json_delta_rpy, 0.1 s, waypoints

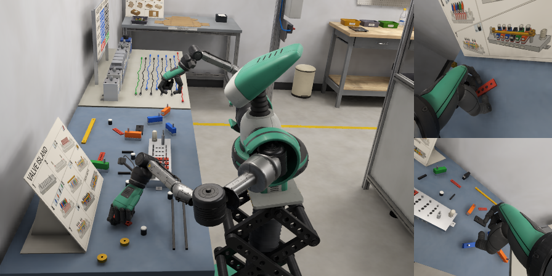R 375 -422 224, 0 2 -100, 100 0 0, 12, tips 17 27 106, 17 66 108, 6 43 74, -10 40 66, -21 40 59. L 539 212 -4, 0 0 -100, -65 -76 0, 18, tips 17 -24 106, 17 -70 107, 6 -44 74, -10 -41 66, -21 -39 60. Base. Camera 417 1394 897, -11 -89 -44, -99 9 7

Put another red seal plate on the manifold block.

{"right": {"position": {"x": 0.1, "y": 0.0, "z": -0.1}, "thumb": {"thumb_x": 0.0, "thumb_y": 0.1, "thumb_z": -0.1}, "index": {"index_x": 0.9, "index_y": -0.1, "index_z": 0.1}, "middle": {"middle_x": 0.0, "middle_y": 0.1, "middle_z": 0.2}, "ring": {"ring_x": 0.0, "ring_y": -0.7, "ring_z": -0.1}, "little": {"little_x": 0.2, "little_y": 0.0, "little_z": 0.0}}, "left": {"position": {"x": 0.2, "y": -0.1, "z": -1.3}, "rotation": {"roll": 0.0, "pitch": 0.1, "yaw": -0.8}, "grip": 0.14, "thumb": {"thumb_x": 0.0, "thumb_y": -4.0, "thumb_z": 0.0}, "index": {"index_x": 0.1, "index_y": 3.1, "index_z": 0.7}, "middle": {"middle_x": 0.0, "middle_y": -0.3, "middle_z": 0.0}, "ring": {"ring_x": -0.1, "ring_y": -0.3, "ring_z": 0.1}, "little": {"little_x": 0.3, "little_y": 0.0, "little_z": 0.2}}, "base": {"forward": 0.2, "left": 0.4, "turn_left": 0.0}}
